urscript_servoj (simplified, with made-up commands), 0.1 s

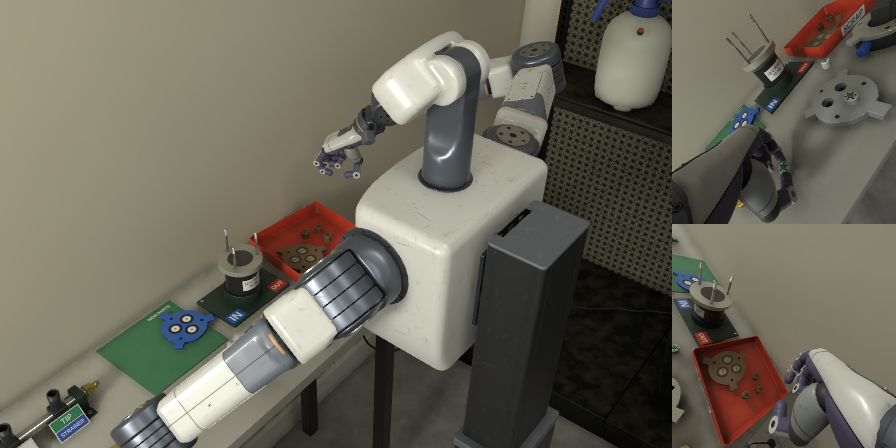R joints 99 73 -116 110 75 -37 18, 528 -320 183, 0 0 -100, 90 43 0, 15, tips 17 26 106, 17 68 108, 6 44 74, -10 40 66, -21 39 59. L joints 37 48 -88 124 3 -64 72, 376 111 5, 0 0 -100, -94 33 0, 5, tips 18 -32 106, 18 -60 108, 7 -44 68, -9 -40 60, -21 -40 54. Torso joints 766. Base. Camera -473 859 1227, 52 -60 -61, -76 -65 -1
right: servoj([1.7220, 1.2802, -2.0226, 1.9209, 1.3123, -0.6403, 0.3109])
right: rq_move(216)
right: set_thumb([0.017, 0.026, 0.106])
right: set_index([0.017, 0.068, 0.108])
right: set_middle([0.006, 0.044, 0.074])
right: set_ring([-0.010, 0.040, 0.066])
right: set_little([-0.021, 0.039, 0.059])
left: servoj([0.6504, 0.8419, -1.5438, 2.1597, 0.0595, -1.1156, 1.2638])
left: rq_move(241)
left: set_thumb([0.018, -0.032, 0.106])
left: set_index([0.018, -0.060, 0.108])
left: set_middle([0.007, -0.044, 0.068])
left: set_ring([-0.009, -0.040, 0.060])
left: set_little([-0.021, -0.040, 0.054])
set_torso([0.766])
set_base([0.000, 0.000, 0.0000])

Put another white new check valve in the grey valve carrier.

right: set_index([0.018, 0.069, 0.108])
left: servoj([0.6550, 0.8449, -1.5406, 2.1709, 0.0675, -1.1244, 1.2600])
left: rq_move(255)
left: set_thumb([0.020, -0.050, 0.096])
left: set_index([0.022, -0.041, 0.096])
left: set_middle([0.007, -0.044, 0.066])
left: set_ring([-0.009, -0.040, 0.058])
left: set_little([-0.021, -0.040, 0.053])
